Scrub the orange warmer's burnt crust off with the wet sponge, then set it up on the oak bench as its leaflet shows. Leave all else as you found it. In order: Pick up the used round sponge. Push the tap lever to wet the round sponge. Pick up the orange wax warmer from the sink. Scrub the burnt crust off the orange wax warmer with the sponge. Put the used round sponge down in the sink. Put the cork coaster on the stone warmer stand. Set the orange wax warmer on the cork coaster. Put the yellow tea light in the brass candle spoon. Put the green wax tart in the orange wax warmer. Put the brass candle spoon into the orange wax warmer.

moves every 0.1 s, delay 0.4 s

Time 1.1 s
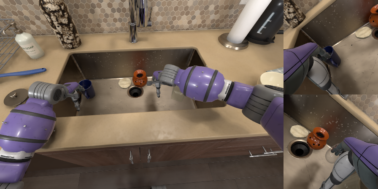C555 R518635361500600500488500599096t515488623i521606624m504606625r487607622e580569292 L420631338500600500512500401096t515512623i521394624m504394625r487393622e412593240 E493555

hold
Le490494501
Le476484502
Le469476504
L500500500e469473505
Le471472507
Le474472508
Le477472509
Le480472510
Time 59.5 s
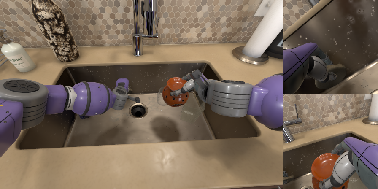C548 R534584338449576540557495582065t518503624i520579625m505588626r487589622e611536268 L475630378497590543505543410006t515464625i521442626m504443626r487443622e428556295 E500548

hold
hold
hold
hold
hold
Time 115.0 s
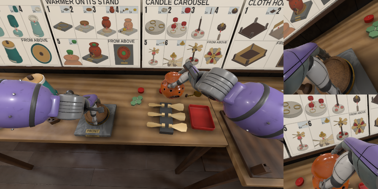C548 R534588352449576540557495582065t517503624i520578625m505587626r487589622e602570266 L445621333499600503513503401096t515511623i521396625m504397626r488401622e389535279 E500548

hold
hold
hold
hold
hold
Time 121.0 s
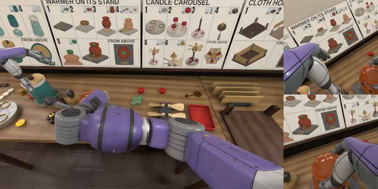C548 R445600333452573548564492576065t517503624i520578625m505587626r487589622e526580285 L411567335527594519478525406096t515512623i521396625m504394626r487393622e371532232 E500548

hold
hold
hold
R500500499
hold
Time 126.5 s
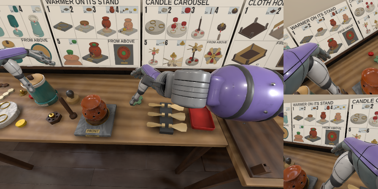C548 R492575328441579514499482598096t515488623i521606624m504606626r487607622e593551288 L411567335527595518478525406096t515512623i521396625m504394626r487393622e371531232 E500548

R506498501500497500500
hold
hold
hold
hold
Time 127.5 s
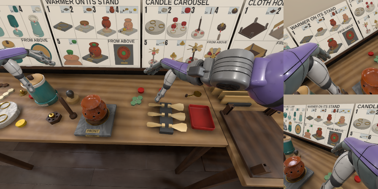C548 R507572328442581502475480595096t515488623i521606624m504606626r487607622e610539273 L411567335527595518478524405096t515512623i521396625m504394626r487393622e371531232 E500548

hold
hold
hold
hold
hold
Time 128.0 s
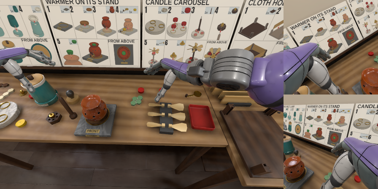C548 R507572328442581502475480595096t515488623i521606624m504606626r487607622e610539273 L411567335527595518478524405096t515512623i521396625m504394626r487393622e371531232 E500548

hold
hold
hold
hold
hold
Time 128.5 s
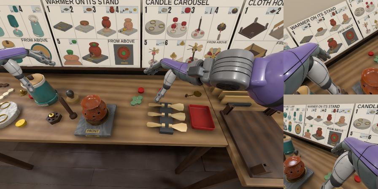C548 R507572328442581502475480595096t515488623i521606624m504606626r487607622e610539273 L411567335527595518478524405096t515512623i521396625m504394626r487393622e371531232 E500548

hold
hold
hold
hold
hold
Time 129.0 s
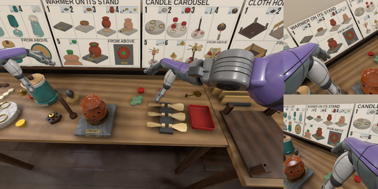C548 R507572328442581502475480595096t515488623i521606624m504606626r487607622e610539273 L411567335527595518478524405096t515512623i521396625m504394626r487393622e371531232 E500548

hold
hold
hold
hold
hold
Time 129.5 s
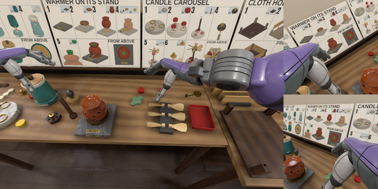C548 R507572328442581502475480595096t515488623i521606624m504606626r487607622e610539273 L411567335527595518478524405096t515512623i521396625m504394626r487393622e371531232 E500548

hold
hold
hold
hold
hold
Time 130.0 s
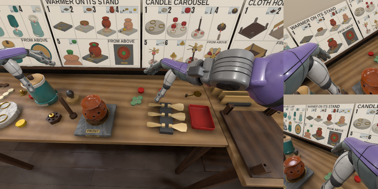C548 R507572328442581502475480595096t515488623i521606624m504606626r487607622e610539273 L411567335527595518478524405096t515512623i521396625m504394626r487393622e371531232 E500548

B499501500
B500503500
R500500500 B500505500
B500507501
B500510501
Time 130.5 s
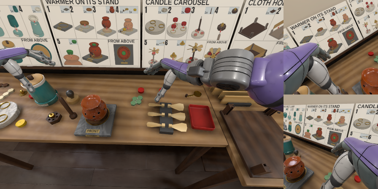C548 R507572328442581502475480595096t515488623i521606624m504606626r487607622e610539273 L411567335527595518478524405096t515512623i521396625m504394626r487393622e371531232 E500548

B501512501
B501514500
B501515500
B501517501
B501519501
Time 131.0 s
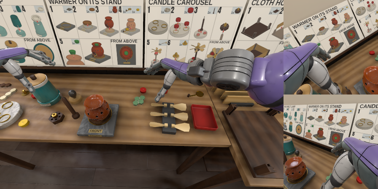C548 R507572328442581502475480595096t515488623i521606624m504606626r487607622e610539273 L411567335527595518478524406096t515512623i521396625m504394626r487393622e371531232 E500548

B501522501
B501524501
B501525502
B502527502
B502528501
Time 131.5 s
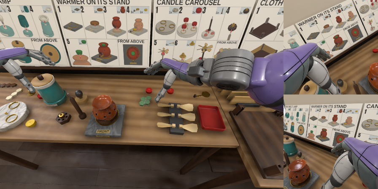C548 R507572328442581502475480595096t515488623i521606624m504606626r487607622e611539273 L411567335527595518478524405096t515512623i521396625m504394626r487393622e372531232 E500548

B502530501
B501532502
B501533502
B502534502
B502535502
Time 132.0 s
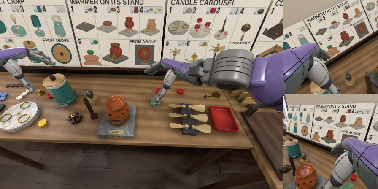C548 R507572328442581502475480595096t515488623i521606624m504606626r487607622e610539273 L411567335527595518478524405096t515512623i521396625m504394626r487393622e371531232 E500548

B502537502
B502537502
B502539502
B502539502
B502540502
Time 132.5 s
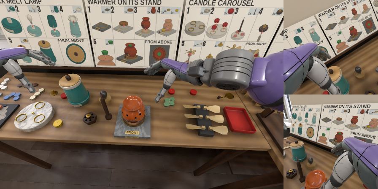C548 R507572328442581502475480595096t515488623i521606624m504606626r487607622e610539273 L411567335527595518478524405096t515512623i521396625m504394626r487393622e371531232 E500548

B502541502
B502541502
B502541502
B502541502
B502541502
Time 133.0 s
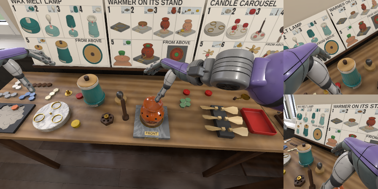C548 R507572328442581502475480595096t515488623i521606624m504606626r487607622e610539273 L411567335527595518478524405096t515512623i521396625m504394626r487393622e371531232 E500548

B502542502
B502542502
B502543503
B502542503
B503541502
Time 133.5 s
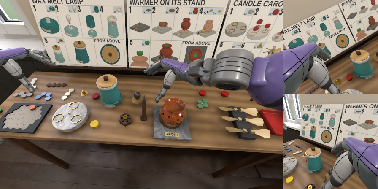C548 R507572328442581502475480595096t515488623i521606624m504606626r487607622e610539273 L411567335527595518478524405096t515512623i521396625m504394626r487393622e371531232 E500548

B503540502
B502540502
B502540502
B502539502
B502539502
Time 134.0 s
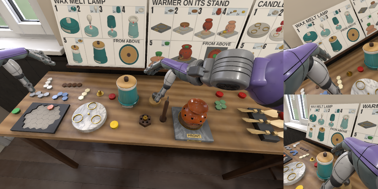C548 R507572328442581502475480595096t515488623i521606624m504606626r487607622e610539273 L412567335527595518478524406096t515512623i521396625m504394626r487393622e372531232 E500548

B502537502
B502535502
B501534502
B501533502
B502532501
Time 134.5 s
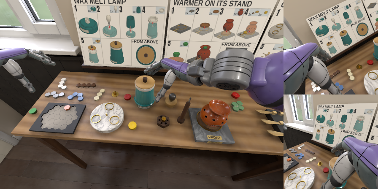C548 R507572328442581502475480595096t515488623i521606624m504606626r487607622e612539273 L411567335527595518478524405096t515512623i521396625m504394626r487393622e373531232 E500548

B502531501
B502529501
B501527502
B501525502
B501523501
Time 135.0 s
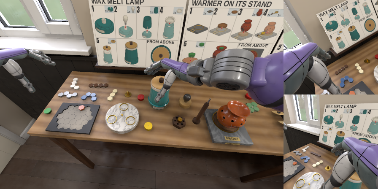C548 R507572328442581502475480595096t515488623i521606624m504606626r487607622e610539273 L411567335527595518478524406096t515512623i521396625m504394626r487393622e371531232 E500548

B501521501
B501520501
B501518501
B501516501
B501514501
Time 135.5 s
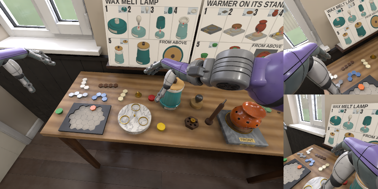C548 R507572328442581502475480595096t515488623i521606624m504606626r487607622e611539273 L411567335527595518478525406096t515512623i521396625m504394626r487393622e373531232 E500548

B501512501
B501510500
B500508500
B500506500
B500504500
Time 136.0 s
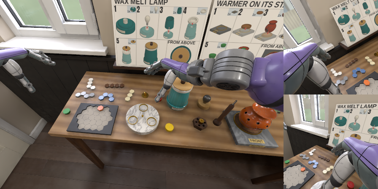C548 R507572328442581502475480595096t515488623i521606624m504606626r487607622e610539273 L411567335527595518478524406096t515512623i521396625m504394626r487393622e371531232 E500548

hold
hold
hold
hold
hold
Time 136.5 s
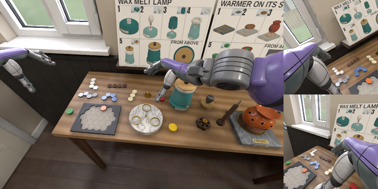C548 R507572328442581502475480595096t515488623i521606624m504606626r487607622e610539273 L411567335527595518478524406096t515512623i521396625m504394626r487393622e372531232 E500548

hold
Li500498499m500501500
Li498498499m500518499r500507501
Li496498499m500544487r500539496
Li495497499m502557463r502563470
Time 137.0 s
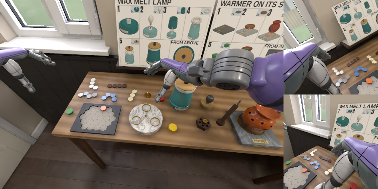C548 R507572328442581502475480595096t515488623i521606624m504606626r487607622e610539273 L411567335527595518478524405096t515512623i521396625m504394626r487393622e371531232 E500548

Lm502542455r503555450
Li498498499m502520466r503528453
Lr501506474
Lm500502493r500500490
Lm500500495r500500495
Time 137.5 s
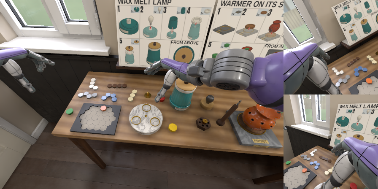C548 R507572328442581502475480595096t515488623i521606624m504606626r487607622e610539273 L411567335527595518478524405073t515512623i516395624m505452593r489455595e371531232 E500548

hold
Ri499500500m500490500r500497500 Lr500500498
Ri497499500m500467492r500476499
Ri496499500m501446471r501442480
Ri496499500m502450456r503439455
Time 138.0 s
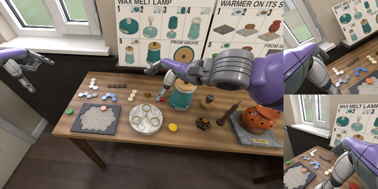C548 R507572328442581502475480595096t515488623i521606624m504606626r487607622e610539273 L411567335527595518478524405072t515512623i516394624m506456575r490460567e371531232 E500548

Ri497500500m502471461r504460448
Rr502489463
Rr500499488
Rm500500495r500501495
Rm500500496r500500498
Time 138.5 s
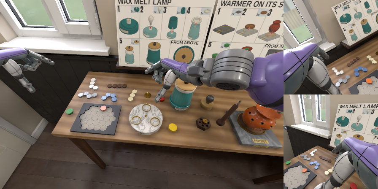C548 R507572328442581502475480595073t516488623i516606624m506546585r490540582e610539273 L411567335527595518478524405072t515512623i516394624m506456574r490460566e371531232 E500548

hold
hold
hold
hold
hold
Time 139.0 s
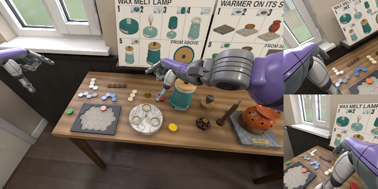C548 R507572328442581502475480595072t516488623i515605624m506544575r490540566e610539273 L411567335527595518478524405072t515512623i516394624m506456574r490460566e371531232 E500548

hold
hold
hold
hold
hold
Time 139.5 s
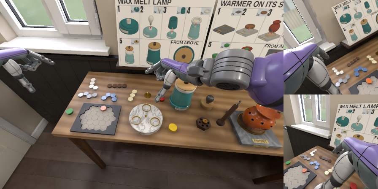C548 R507572328442581502475480595072t516488623i515605624m506544575r490540566e610539273 L411567335527595518478524405072t515512623i516394624m506456574r490460566e371531232 E500548

hold
hold
hold
hold
hold
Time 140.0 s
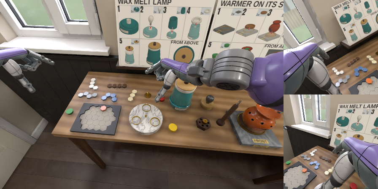C548 R507572328442581502475480595072t516488623i515605624m506544575r490540566e610539273 L411567335527595518478524405072t515512623i516394624m506456574r490460566e371531232 E500548

hold
hold
hold
hold
hold
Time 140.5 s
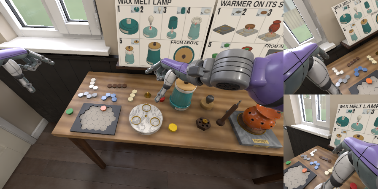C548 R507572328442581502475480595072t516488623i515605624m506544575r490540566e610539273 L411567335527595518478524405072t515512623i516394624m506456574r490460566e371531232 E500548

hold
hold
hold
hold
hold
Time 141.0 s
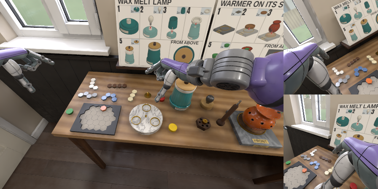C548 R507572328442581502475480595072t516488623i515605624m506544575r490540566e610539273 L411567335527595518478524405072t515512623i516394624m506456574r490460566e371531232 E500548

hold
hold
hold
hold
hold
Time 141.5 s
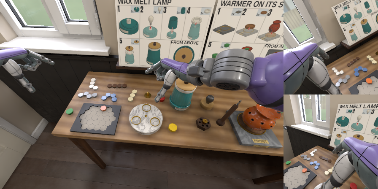C548 R507572328442581502475480595072t516488623i515605624m506544575r490540566e610539273 L411567335527595518478524405072t515512623i516394624m506456574r490460566e371531232 E500548

hold
hold
hold
hold
hold
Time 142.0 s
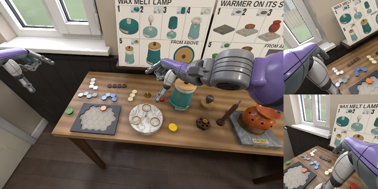C548 R507572328442581502475480595072t516488623i515605624m506544575r490540566e610539273 L411567335527595518478524405072t515512623i516394624m506456574r490460566e371531232 E500548

hold
hold
hold
hold
hold
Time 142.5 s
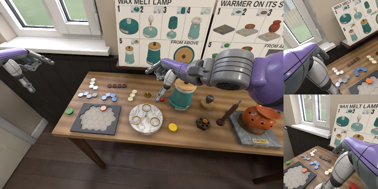C548 R507572328442581502475480595072t516488623i515605624m506544575r490540566e610539273 L411567335527595518478524405072t515512623i516394624m506456574r490460566e371531232 E500548

hold
hold
hold
hold
hold
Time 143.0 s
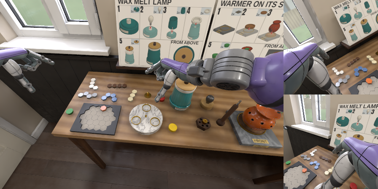C548 R507572328442581502475480595072t516488623i515605624m506544575r490540566e610539273 L411567335527595518478524405072t515512623i516394624m506456574r490460566e371531232 E500548

hold
hold
hold
hold
hold
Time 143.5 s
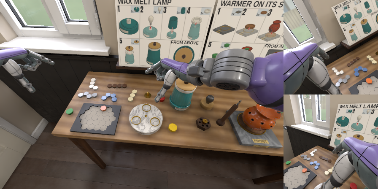C548 R507572328442581502475480595072t516488623i515605624m506544575r490540566e610539273 L411567335527595518478524405072t515512623i516394624m506456574r490460566e371531232 E500548

hold
hold
hold
hold
hold
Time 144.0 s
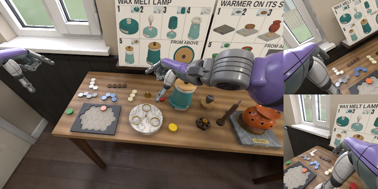C548 R507572328442581502475480595072t516488623i515605624m506544575r490540566e610539273 L411567335527595518478524405072t515512623i516394624m506456574r490460566e371531232 E500548

hold
hold
hold
hold
hold
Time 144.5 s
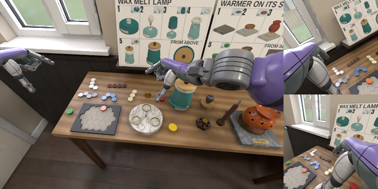C548 R507572328442581502475480595072t516488623i515605624m506544575r490540566e610539273 L411567335527595518478524405072t515512623i516394624m506456574r490460566e371531232 E500548

hold
hold
hold
hold
hold
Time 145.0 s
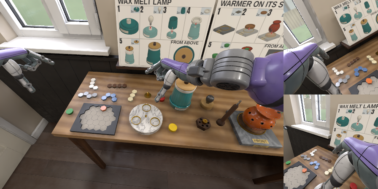C548 R507572328442581502475480595072t516488623i515605624m506544575r490540566e610539273 L411567335527595518478524405072t515512623i516394624m506456574r490460566e371531232 E500548

hold
hold
hold
hold
hold
